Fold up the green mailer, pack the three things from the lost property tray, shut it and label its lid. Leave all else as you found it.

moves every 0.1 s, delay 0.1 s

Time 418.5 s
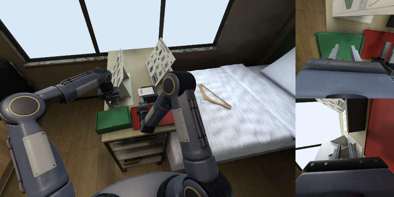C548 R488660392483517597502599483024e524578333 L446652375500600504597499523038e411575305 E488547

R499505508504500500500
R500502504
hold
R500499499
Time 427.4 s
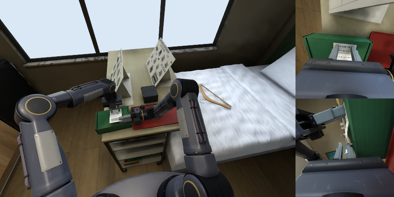C547 R455662354402505481508599485013e536589341 L445668375499600504597500524038e410581309 E488547

R506497487
R513494477 L500506499
R526491480 L501499497
R537490491501500499500 L502493493
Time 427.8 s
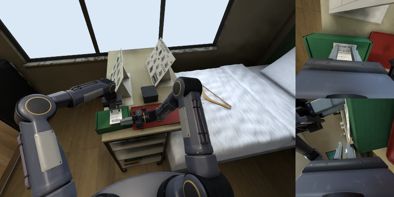C548 R462660347402505481508599485013e540584339 L446668375499600503597500524038e410581308 E488547

R541489500503499496500 L506492478e493489490
R539489506506498491527 L508496466e491485486
R537488512508498489500 L506506475e495494493
R535488516508498489500 L502513491
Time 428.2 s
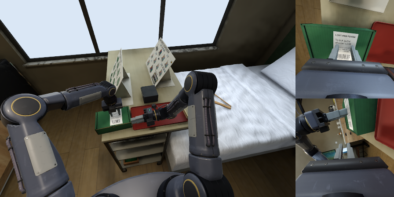C548 R477656348403515481517598492013e547576335 L448667365499600504597500524038e408577304 E488547

R534490519507498488500 L500511499
R533490521507498488500 L500506499
R532490522507498489500 L500499498
R530490520507498490500 L501493494
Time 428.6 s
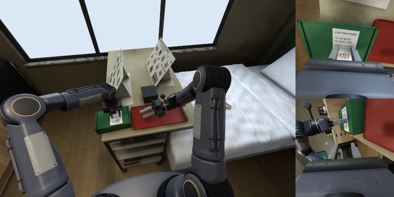C547 R492651357408534481534594503040e550566328 L448668365499600504597500524038e407577304 E488547

R518493510504499494500 L505492479
R506496502502500498500 L508496466
L505507475
L502514491
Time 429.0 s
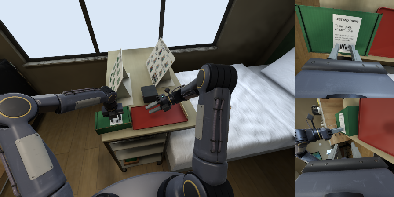C547 R499649362411542482541591509040e551562324 L450667355499600504597500524038e407571300 E488547

L500510500
L500507500
hold
hold
L500497500e498502501
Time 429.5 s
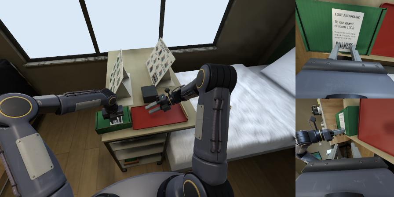C547 R499649362411542482541591509040e551562325 L450669355499600504597500524038e407572301 E488547

L499486500e497497496
L493471501e496490489
L485462502e494486484
L477462503e491487482
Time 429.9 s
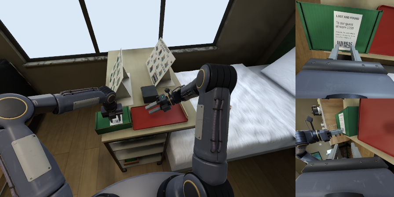C548 R499649361411542482541591509040e551562324 L448661355499600504597500524038e405568295 E488547

L469469502e489491482
L463477500e487494482
L460483499e486496483
L458486499e487497485
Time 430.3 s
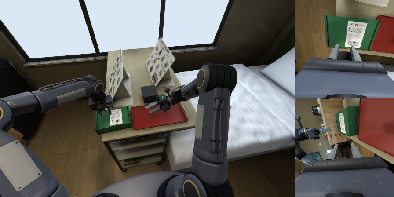C548 R499649361411542482541591509040e551562324 L436649356499600504597500524038e401565289 E488547

L459488498e488499486
L462488498
L468490498
L478493499
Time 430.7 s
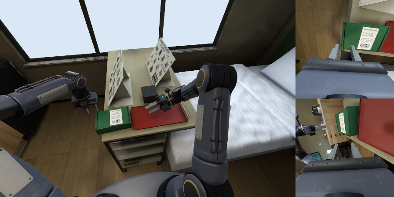C548 R499649362411542482541591509040e551562324 L418644356500600504597500524038e395563282 E488547

L487496499
L495498499
hold
hold
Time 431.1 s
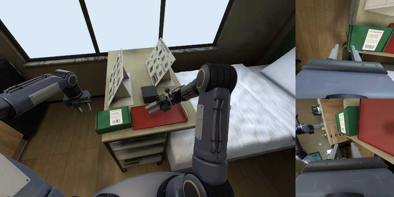C548 R499649362411542482541591509040e551562324 L411642356499600504597500524038e394563280 E488547

hold
hold
hold
hold
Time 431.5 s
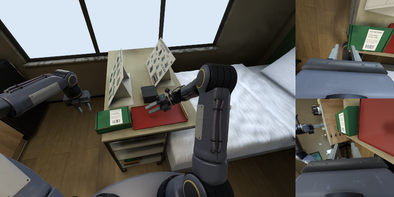C548 R499649362411542482541591509040e551562324 L412642356499600504597500524038e394563280 E488547

hold
hold
hold
hold
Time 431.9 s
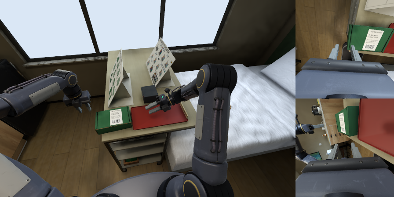C548 R499649361411542482541591509040e551562324 L412642356499600504597500524038e394563280 E488547

done
